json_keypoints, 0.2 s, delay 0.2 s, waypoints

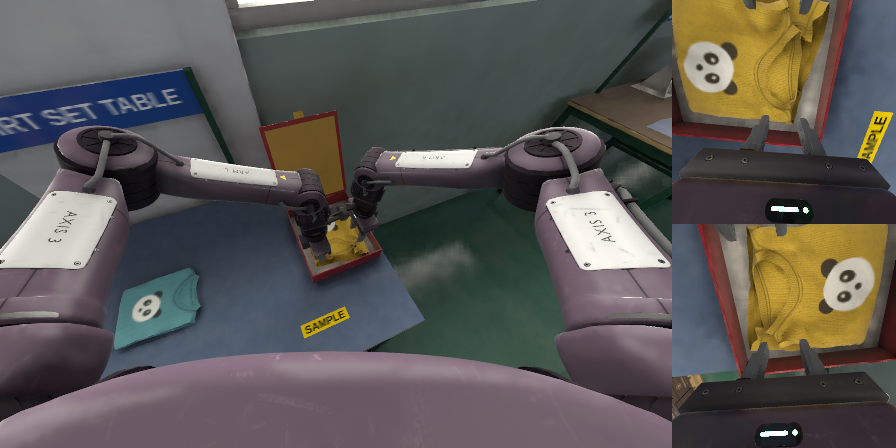R 538 -69 75, 3 7 -100, 92 39 6, 44. L 467 53 74, 8 -3 -100, -92 -39 -6, 42. Base. Head 0 54. Camera 131 0 695, 58 0 -82, 0 -100 0
{"right": {"points": [533.9, -76.7, 194.2, 508.4, -81.2, 72.7, 567.2, -56.0, 76.3]}, "left": {"points": [457.7, 56.2, 193.4, 438.4, 41.1, 72.0, 495.2, 64.9, 75.7]}, "base": [0.0, 0.0, 0.000], "head": [0.002, 0.949]}

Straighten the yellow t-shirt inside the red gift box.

{"right": {"points": [534.9, -75.9, 192.3, 509.5, -80.3, 70.8, 568.4, -55.1, 74.5]}, "left": {"points": [458.4, 57.0, 192.1, 439.1, 41.8, 70.7, 496.0, 65.6, 74.4]}, "base": [-0.1, 0.1, 0.000], "head": [-0.004, 0.948]}
